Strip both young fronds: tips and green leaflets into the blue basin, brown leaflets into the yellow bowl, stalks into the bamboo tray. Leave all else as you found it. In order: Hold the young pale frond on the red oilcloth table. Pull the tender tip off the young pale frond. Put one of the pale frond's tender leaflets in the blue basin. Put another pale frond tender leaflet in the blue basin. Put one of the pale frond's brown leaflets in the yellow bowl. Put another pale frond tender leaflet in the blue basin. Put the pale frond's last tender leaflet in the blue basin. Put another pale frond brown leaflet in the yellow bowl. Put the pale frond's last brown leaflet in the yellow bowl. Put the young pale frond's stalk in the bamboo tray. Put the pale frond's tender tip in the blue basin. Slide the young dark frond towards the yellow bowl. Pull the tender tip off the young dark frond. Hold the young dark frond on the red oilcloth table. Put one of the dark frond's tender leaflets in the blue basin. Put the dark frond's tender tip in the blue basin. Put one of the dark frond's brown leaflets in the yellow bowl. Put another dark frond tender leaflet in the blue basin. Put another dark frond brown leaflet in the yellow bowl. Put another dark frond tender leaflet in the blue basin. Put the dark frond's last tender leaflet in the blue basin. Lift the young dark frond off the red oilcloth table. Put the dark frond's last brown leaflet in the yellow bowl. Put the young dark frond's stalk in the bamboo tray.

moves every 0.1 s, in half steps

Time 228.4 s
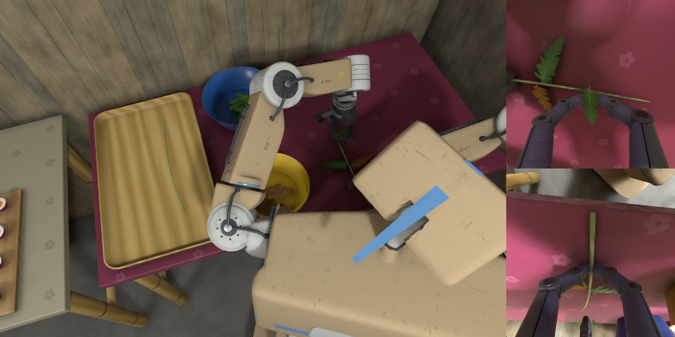C562 R566740358486591540406500467000t500492646i500509646e618644336 L552728396506600501457501590021t500518645i500481647e503642365

L414454538504508503500
L413460536504508505500
L413464536504508505500
L410466540504508505500
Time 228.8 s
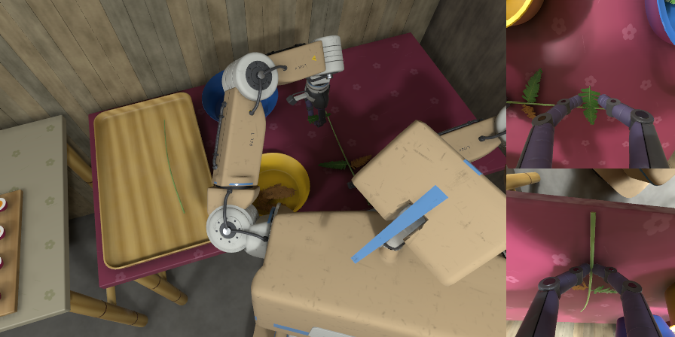C562 R566740358486591539406500467000t500492646i500509646e618644336 L533719405504600504462497593021t500518645i500481647e490636365

L412472539504508503500
L410474540504506503500
L410478540506506504500
L410484540506508504500e465508505
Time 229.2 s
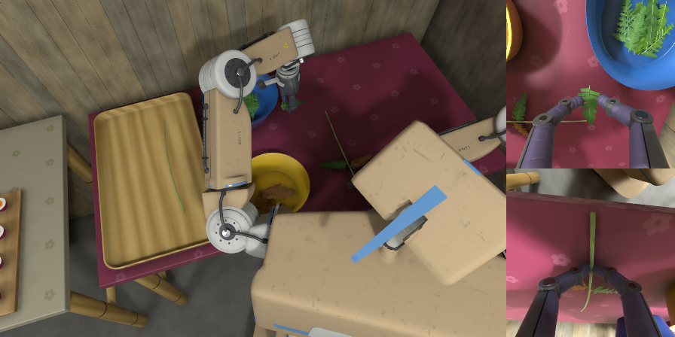C562 R566740358486591539406500467000t500492646i500509646e618644336 L513714415503600507468494594018t500518645i500483646e480633364

L408490539504508505500e468516508
L410498538504508505500e475518507
L412506539506506504500e477526513
L412518539506506504500e479534516
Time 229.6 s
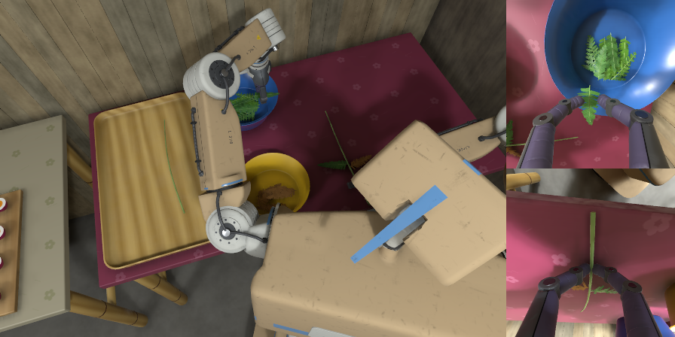C562 R566740358486591539406500467000t500492646i500509646e618644336 L493714425501599510473490596018t500518645i500483646e472637365

L416532537504506503500e485544520
L429550531e486556522
L441564525e489562523
L461564516e493556519
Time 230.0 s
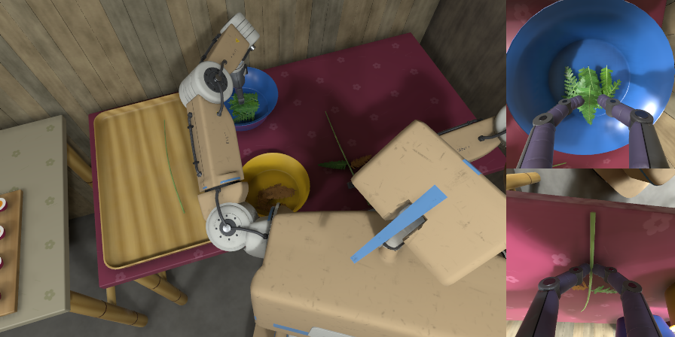C562 R566740358486591539406500467000t500492646i500509646e618644336 L476725432501599511476490597018t500518645i500483646e468648370

L481548507504500503500e495546513
L496526500e502528508
hold
hold
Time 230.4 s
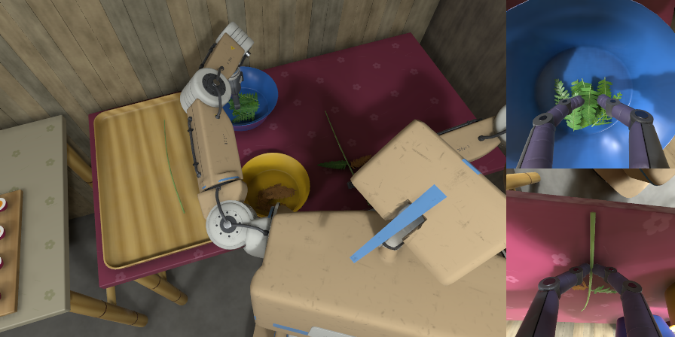C562 R566740358486591539406500467000t500492646i500509646e618644336 L474733434500599512476488596018t500518645i500483646e467653371

hold
L500496496
hold
Lt500497499i500505498
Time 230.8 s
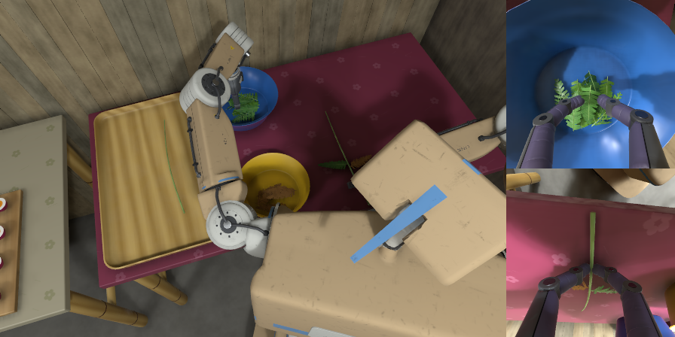C562 R566740358486591539406500467000t500492646i500509646e618644336 L473732434500599512476488596018t500518645i500483646e466653371

L502498495t500499500i500501500
L502500495t500502500i500498500
Lt500504500i500496500
L506486493t500504500i500496500
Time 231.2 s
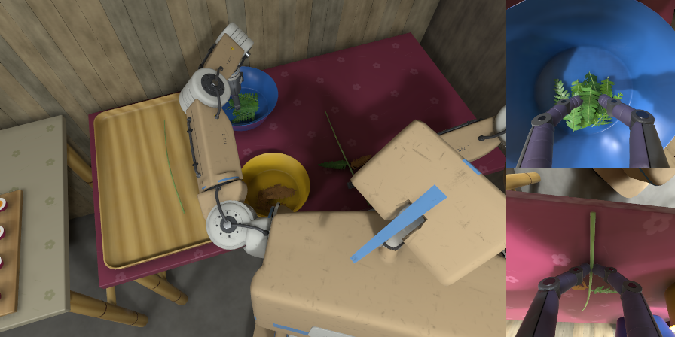C562 R566740358486591539406500467000t500492646i500509646e618644336 L474733434500599512476488596023t500520646i500481646e466653371

L514464487t500503500
L532446474i500497500
L554438455t500501500
L570442443497502499500t500501500i500498500
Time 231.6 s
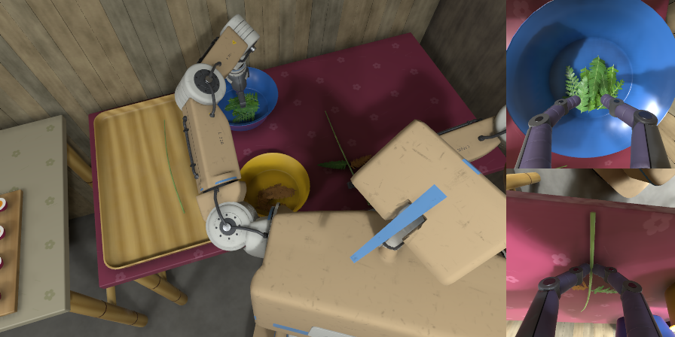C562 R566740358486591539406500467000t500492646i500509646e618644336 L480723429500599513476487596029t500523646i500477646e464646368

L581456438496506500500t500501500e516458486
L587472435494508501500e527460487
L591480431493508499500e532468492
L589488432493508499500e534480497
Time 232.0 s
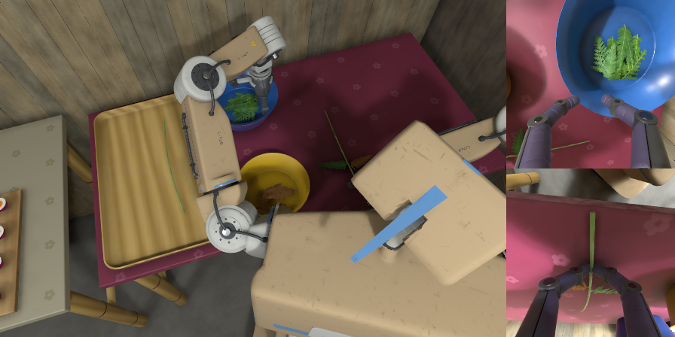C562 R566740358486591539406500467000t500492646i500509646e618644336 L499716415500599510481490598031t500524646i500476646e467638365

L590496429493508499500t500501500e543480498
L591502431491508500500e548486499
L589504432493508499500e551496505
L591510431493508499500e552504507
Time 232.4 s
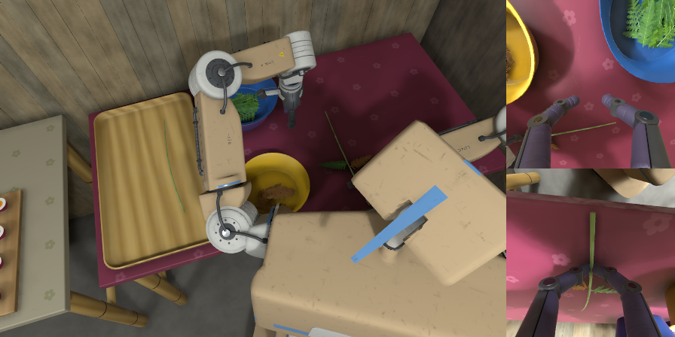C562 R566740358486591539406500467000t500492646i500509646e618644336 L518717401500600506487494599032t500525646i500476646e476634364

L589514432493510499500e558506506
L588518434493510499500
L588522434493508499500
L585528436494508501500
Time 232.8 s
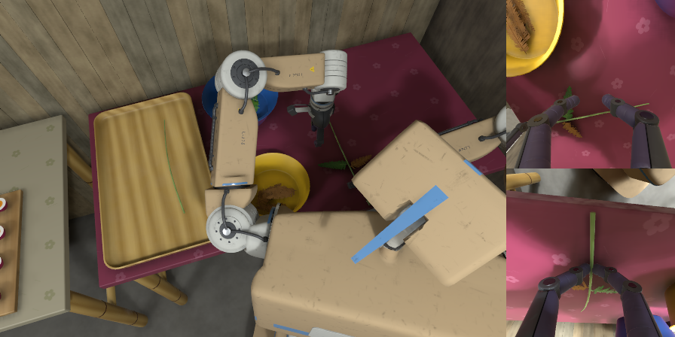C562 R566740358486591539406500467000t500492646i500509646e618644336 L538721386500600501494499600032t500525646i500476646e489636365

L585534436496508500500
L572544446495506498500
L554560459496504497500
L530562475499502498500
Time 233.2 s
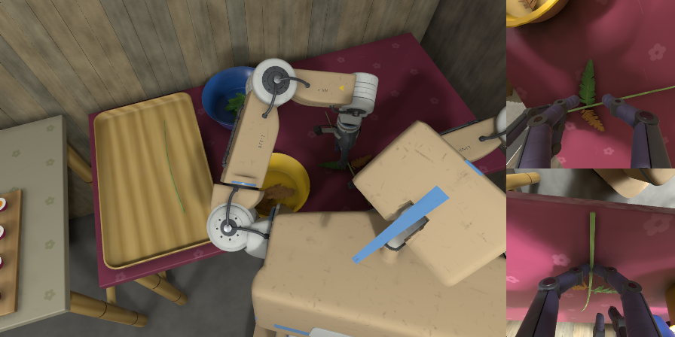C562 R566740358486591539406500467000t500492646i500509646e618644336 L553732375500600497498503600032t500525646i500476646e503643366

L512550488
L501532497
L497512499
hold
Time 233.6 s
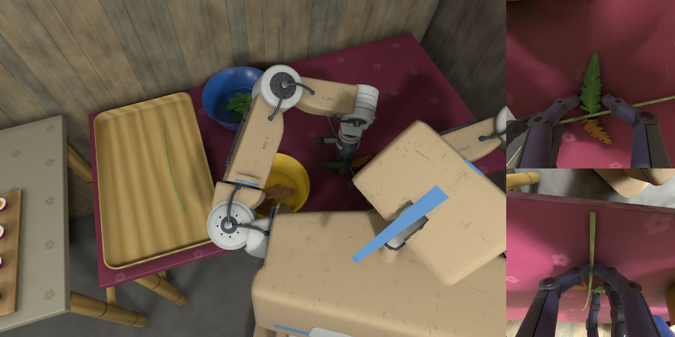C562 R566740358486591539406500467000t500492646i500509646e618644336 L555740374500600497499503600032t500525646i500476646e505648367

hold
hold
Lt500496500i500505500
hold
Lt500496500
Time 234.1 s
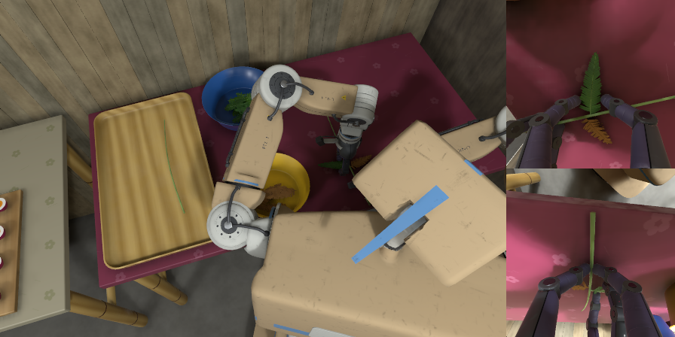C562 R566740358486591539406500467000t500492646i500509646e618644336 L555740374500600497499503600026t500522646i500479646e505648367

Lt500496500i500505500
Lt500498500i500504499
Lt500498499i500505498
Lt500496499i500506498
hold
hold
Lt500493498i500510497
Li500511497
Li500512496
Lt500493498
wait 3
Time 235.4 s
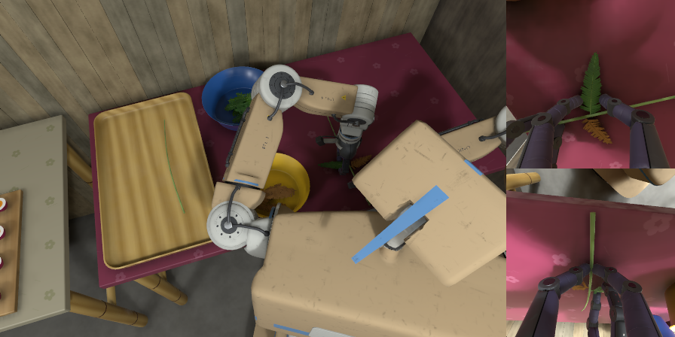C562 R566740358486591539406500467000t500492646i500509646e618644336 L555740374500600497499503600023t500520646i500481646e505648367

L498498501
L497496504
L495496504
Rt500508496i500489495 L496494506
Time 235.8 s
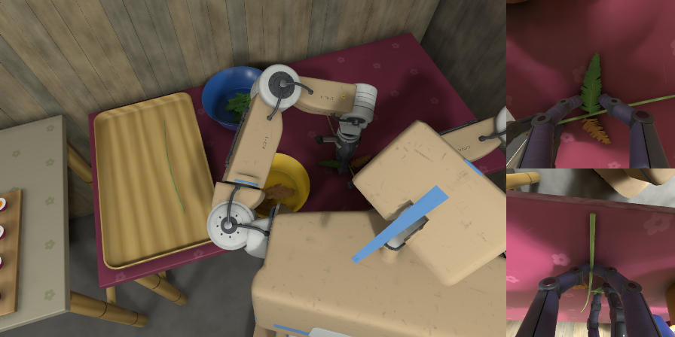C562 R566740359486591540406500467000t500492646i500509646e618644336 L554740375500600497499503600023t500520646i500481647e505648367

L494494507
Rt500509496i500487494 L493492508
Rt500511495i500484492 L493488510
Rt500506498i500490496 L491472509
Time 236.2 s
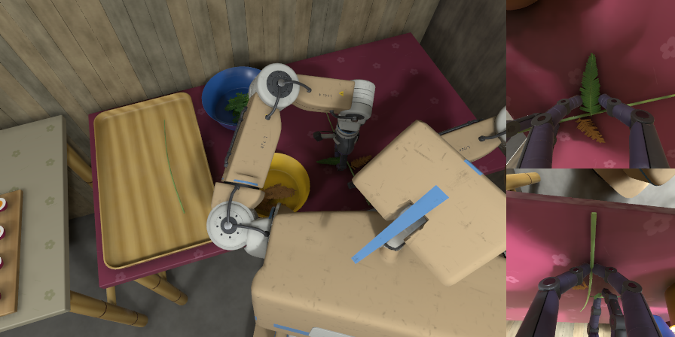C562 R566740358486591539406500467000t500493646i500509646e618644336 L553738377500600497499503600022t500520646i500481646e504647367

Rt500506497 L484456512
L464442528503498501500
Rt500507497 L447438543503496501500e458458491
L436444552504494500500
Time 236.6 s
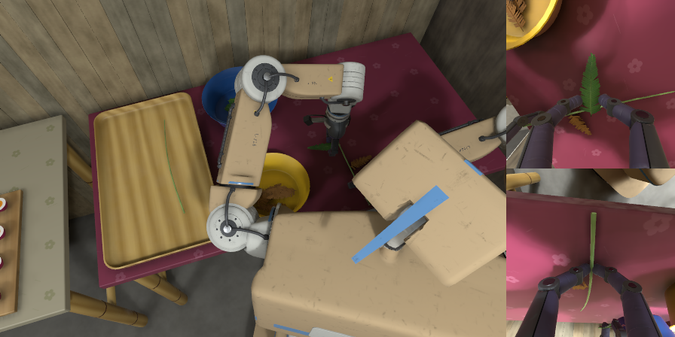C562 R566740358486591539406500467000t500493646i500509646e618644336 L544726385500600499497501600022t500520646i500481646e497640366

L428450558506492499500
L426462559505492502500
L425468562505492502500
L426474563507492501500
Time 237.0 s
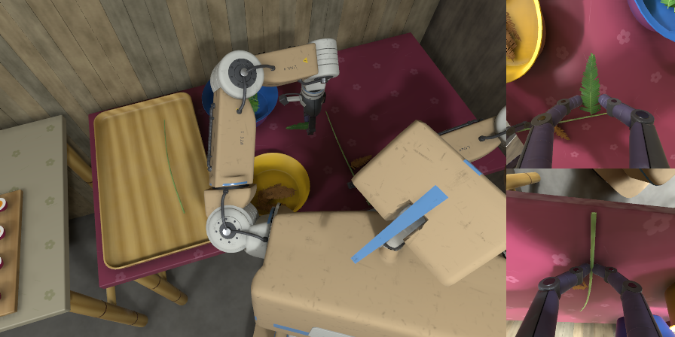C562 R566740358486591539406500467000t500493646i500509646e618644336 L528718399501600503491497600022t500520646i500481646e485635365

L422478565507490501500
L422484565507490501500
L423492562507492501500
L423498562507494501500
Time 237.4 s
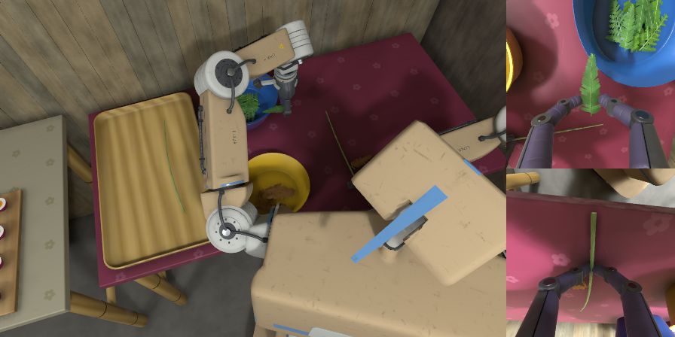C562 R566740358486591539406500467000t500493646i500509646e618644336 L511716414500600507484493598022t500520646i500481646e478635365

L422504565507492501500
L424514564507492501500
L428524563507494501500
L434542557
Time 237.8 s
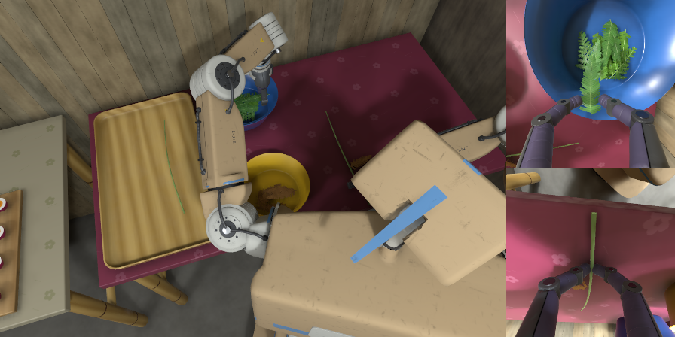C562 R566740358486591539406500467000t500493646i500509646e618644336 L494720428500599511479489597022t500520646i500481646e475641368

L441554550504498500500e506566528
L461554534e509564524
L477546517e510554517
L492526506
